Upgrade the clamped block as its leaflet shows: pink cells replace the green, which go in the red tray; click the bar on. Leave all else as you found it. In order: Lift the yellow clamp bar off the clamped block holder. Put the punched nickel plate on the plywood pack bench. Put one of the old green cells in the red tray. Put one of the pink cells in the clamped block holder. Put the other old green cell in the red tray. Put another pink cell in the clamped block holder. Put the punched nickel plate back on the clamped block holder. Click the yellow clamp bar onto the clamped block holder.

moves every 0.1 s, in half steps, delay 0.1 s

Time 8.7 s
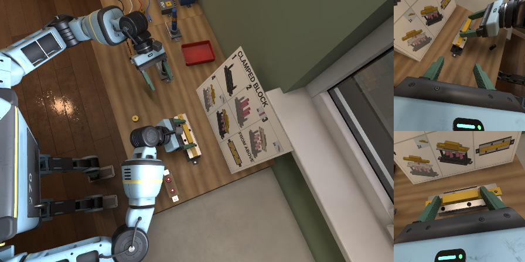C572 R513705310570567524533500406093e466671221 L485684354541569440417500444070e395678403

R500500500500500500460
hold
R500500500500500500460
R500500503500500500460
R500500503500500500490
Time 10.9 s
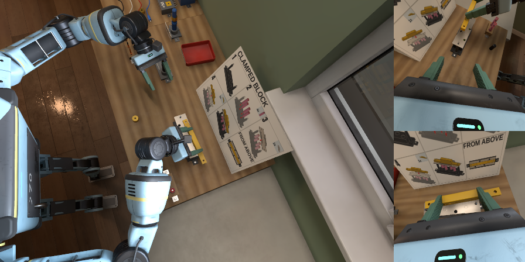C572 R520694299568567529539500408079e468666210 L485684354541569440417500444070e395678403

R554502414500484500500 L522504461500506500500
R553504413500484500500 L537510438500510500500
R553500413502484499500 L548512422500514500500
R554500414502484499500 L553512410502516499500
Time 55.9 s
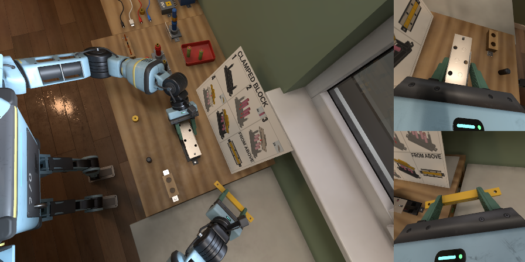C572 R552694245555566551568501426079e460662172 L511707309525569432406500465049e426683373

hold
L500502500500500500519
hold
hold
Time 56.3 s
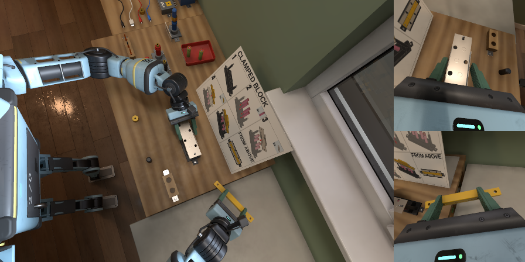C572 R552694245555566551568501426079e460662172 L511707309525569432406500465062e426683373

hold
R497498503 L500496500
R490500516500502500500 L500482500
R480500532500506500500 L498466504
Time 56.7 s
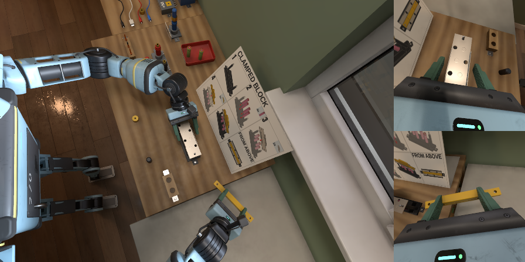C572 R552694246555566551567501426079e460662172 L511706309525569432406500465068e426683374

R466500556500508500500 L485458525500496500500
R456500572500512500500 L468460552500492500504
R449502583499514498500 L457464571500488500500
R448500584497514500500 L452466578498486501503
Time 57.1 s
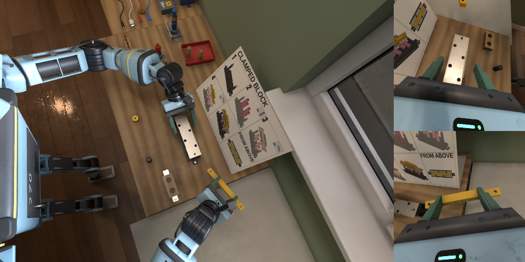C572 R544694259559566547562501421079e462662174 L507698317529569434408500461072e423680380

R448500584498516501500 L451468579498488501500
R448500584501516502500e518504557 L451468579500488500500
R448502584500516500500e516504564 L451470579500488500500
R448500584500514500500e516504573 L454470579500488500504
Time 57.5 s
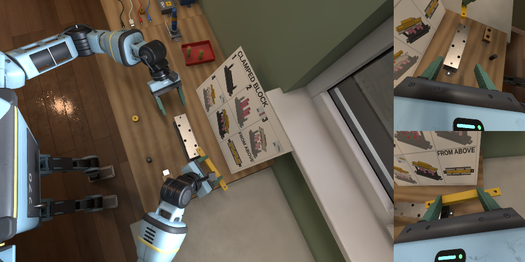C572 R533695277564567539552500414079e465664185 L496691334535569437412500452075e410678394

R448502584498514501500 L456472575498488501500
R448502582498516501500 L459474567498488501500
R448502584500516500500 L469480551500492500500
R449504580500516500500 L479486535501496502500
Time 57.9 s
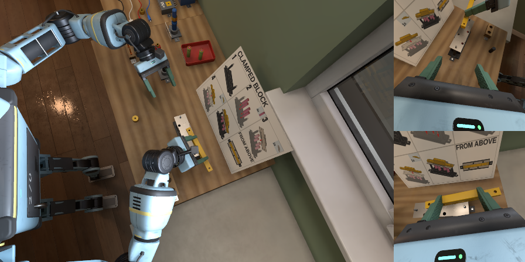C572 R522695296568567531542500409079e468665202 L486685350541568440417500444079e396674404

R456506570500514500500 L490494516501498502500
R466510553499510498500
R481522531
R495526509e498506510
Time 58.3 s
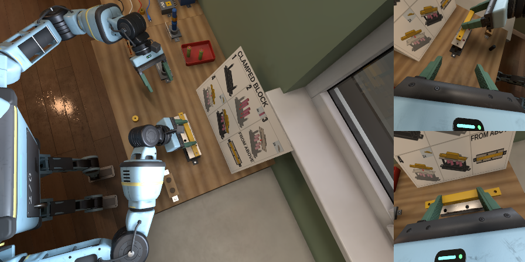C572 R513697309570567524533499406079e467667219 L484683353541569441418500443079e392672406

R500518500
hold
hold
hold
R500506500
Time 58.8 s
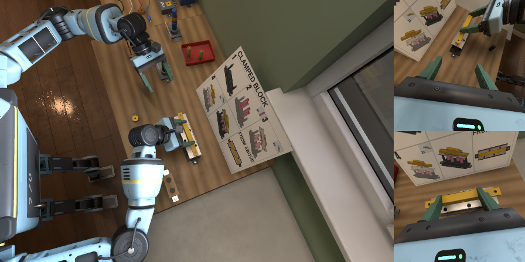C572 R513700310570567524533499406079e466668221 L485683353541569441418500443079e392672406

R502512499500502500500
R500518500
R498520501
R500520500
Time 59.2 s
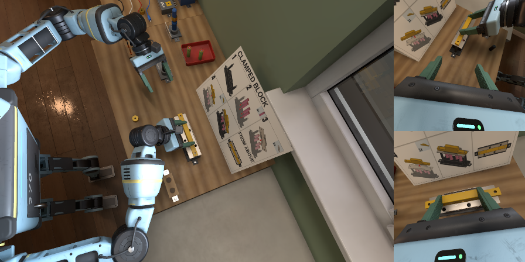C572 R513703310571567523533499405079e466669221 L485683353541569441418500443079e392672406

R500518500501500502500
R500522500
R500528500
hold
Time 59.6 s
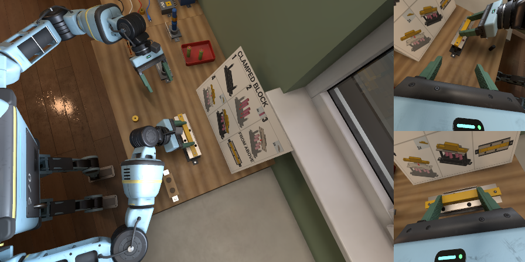C572 R513705310571566524533499405079e466671221 L484683353541569441418500443079e392672406

R499528498
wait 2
R500520500
R500512500
R500504500
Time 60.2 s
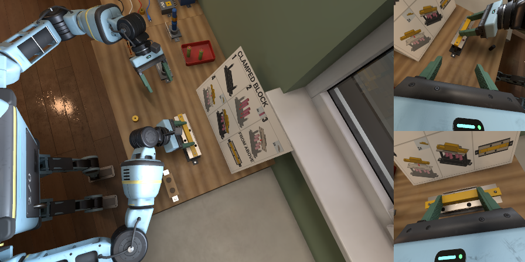C572 R513705310571566524533500405079e466671221 L484684353541569441418500443079e392672406

R500498500
hold
hold
hold
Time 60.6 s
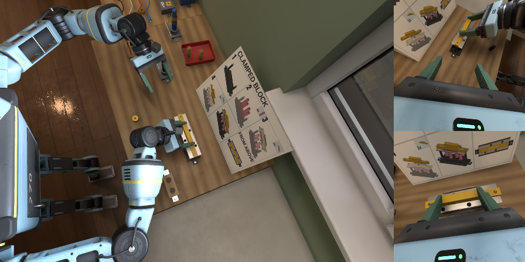C572 R513705310571567524533500405079e466671221 L485683353541569441418500443079e392672406

hold
R500500500500500500500
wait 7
R500500500500500500519
hold
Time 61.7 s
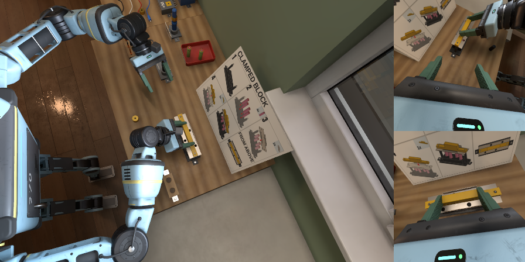C572 R513705310571567524533500405079e466671221 L485683353541569441418500443079e392672406

hold
hold
hold
R495490497498500501500
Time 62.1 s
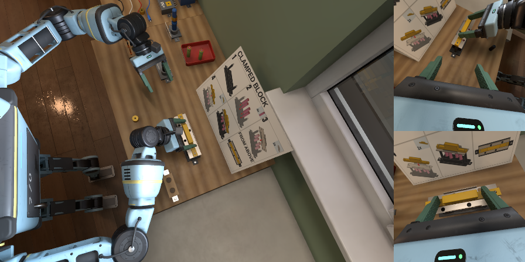C572 R513705310571567524533500405098e466671221 L485683353541569441418500443079e392672406

R488472495498500501503
R481450487
R478432477500500500504
R481420464
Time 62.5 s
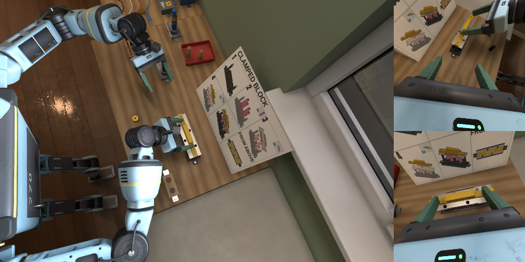C572 R510697308570567524533499406105e467668219 L485683353541569441418500443079e392672406

R486416457498500501504
R489418455
R489422458
R491436466
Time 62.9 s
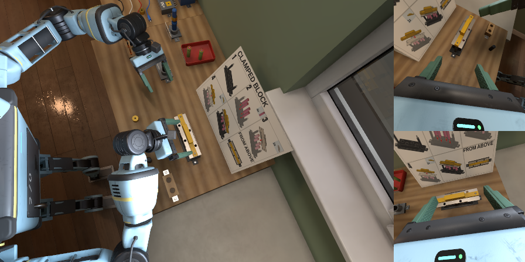C572 R507679299570567524533499406109e469660212 L485683353541569441418500443079e392672406

R494454477
R497474487
R501490494500502500500
hold
